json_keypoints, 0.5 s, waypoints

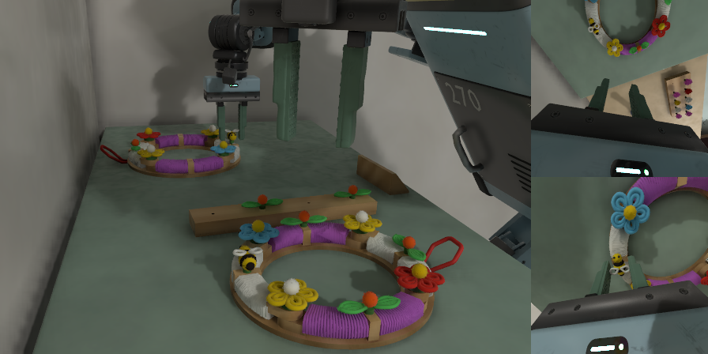R 465 -335 52, 0 1 -100, 99 12 0, 31. L 444 304 220, 1 0 -100, -87 49 -1, 36. Base. Camera 533 656 305, -13 -93 -33, -99 14 2
{"right": {"points": [464.6, -336.4, 171.8, 439.6, -338.4, 51.7, 490.1, -332.5, 51.9]}, "left": {"points": [443.0, 305.0, 339.8, 419.2, 318.4, 219.6, 468.2, 290.5, 220.0]}, "base": [0.0, 0.0, 0.000]}

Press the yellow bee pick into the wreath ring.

{"right": {"points": [466.2, -336.6, 164.9, 454.9, -336.8, 45.0, 475.9, -334.4, 44.8]}, "left": {"points": [443.0, 305.0, 339.8, 419.1, 318.4, 219.6, 468.1, 290.5, 220.0]}}
